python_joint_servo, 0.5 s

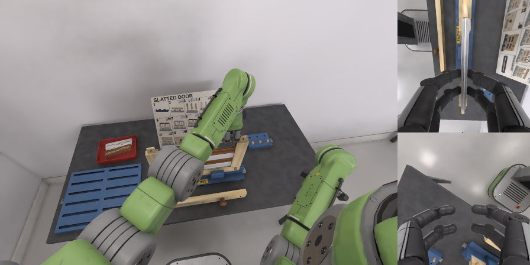R joints 46 -25 50 86 119 140 -47, 300 -463 918, -5 -11 -99, -58 82 -6, 25, tips 18 -20 131, 18 20 131, -18 20 130, -18 -20 131. L joints -41 44 34 27 132 132 -7, 528 -192 1046, -1 0 -100, 100 0 -1, 4, tips 18 10 146, 18 -10 146, -18 -10 147, -18 11 146. Torso joints 795. Base. Head -9 52. Camera 108 -14 1635, 61 -9 -78, -15 -99 0
right.servo_j([0.798, -0.434, 0.874, 1.502, 2.084, 2.440, -0.818])
right.gripper.move(0.025)
right.move_thumb(0.018, -0.020, 0.131)
right.move_index(0.018, 0.020, 0.131)
right.move_middle(-0.018, 0.020, 0.130)
right.move_ring(-0.018, -0.020, 0.131)
left.servo_j([-0.716, 0.759, 0.596, 0.464, 2.299, 2.302, -0.122])
left.gripper.move(0.004)
left.move_thumb(0.018, 0.010, 0.146)
left.move_index(0.018, -0.010, 0.146)
left.move_middle(-0.018, -0.010, 0.147)
left.move_ring(-0.018, 0.011, 0.146)
torso.move(0.795)
base.move(0.000, 0.000, 0.000)
head.move(-0.150, 0.900)

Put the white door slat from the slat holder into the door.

right.move_thumb(0.018, -0.021, 0.130)
right.move_middle(-0.018, 0.019, 0.131)
left.servo_j([-0.716, 0.746, 0.580, 0.481, 2.315, 2.277, -0.106])
left.gripper.move(0.000)
left.move_thumb(0.018, -0.004, 0.139)
left.move_index(0.018, 0.010, 0.136)
left.move_middle(-0.018, 0.013, 0.135)
left.move_ring(-0.018, -0.012, 0.135)
